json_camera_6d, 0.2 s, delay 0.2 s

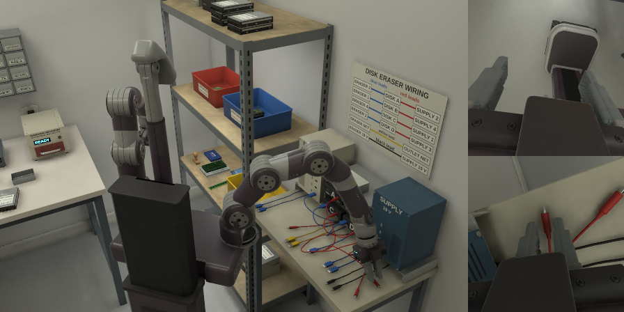R 472 402 1458, 25 94 22, -93 30 -22, 22. L -326 13 1758, 3 86 51, 95 13 -29, 94. Base. Camera 1138, -4 -86 -51
{"right": {"position": [0.472, 0.402, 1.458], "rotation": [0.269, 0.152, -0.951, -0.931, 0.296, -0.215], "gripper": 0.022}, "left": {"position": [-0.326, 0.013, 1.758], "rotation": [0.313, -0.494, 0.811, 0.949, 0.132, -0.286], "gripper": 0.094}, "base": [0.000, 0.000, 0.000]}

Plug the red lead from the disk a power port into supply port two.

{"right": {"position": [0.473, 0.410, 1.462], "rotation": [0.264, 0.156, -0.952, -0.932, 0.296, -0.210], "gripper": 0.022}, "left": {"position": [-0.326, 0.013, 1.758], "rotation": [0.313, -0.494, 0.811, 0.949, 0.131, -0.286], "gripper": 0.094}, "base": [0.000, 0.000, 0.000]}
